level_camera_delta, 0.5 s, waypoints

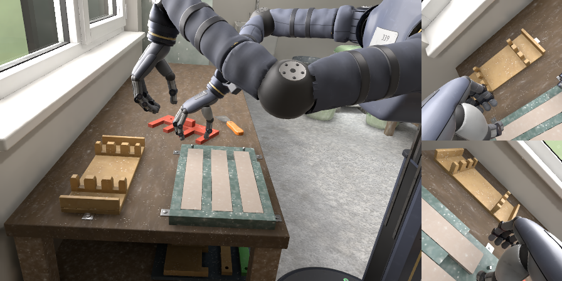R -22 403 899, 0 100 0, -99 0 -17, 55, tips 15 11 124, 21 82 125, 4 82 125, -13 82 122, -28 85 109. L -91 251 735, 42 91 -1, 91 -42 1, 27, tips 15 -26 125, 21 -68 125, 4 -68 125, -12 -69 122, -28 -70 109. Base. Camera 1325, 3 42 91, 100 -6 0

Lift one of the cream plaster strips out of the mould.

R506503460500518500501t501499500i500500500m500500500r500500500l500499501 L500500500500500501499t500500500i500500500m500500500r500499500l500499500 B500500500
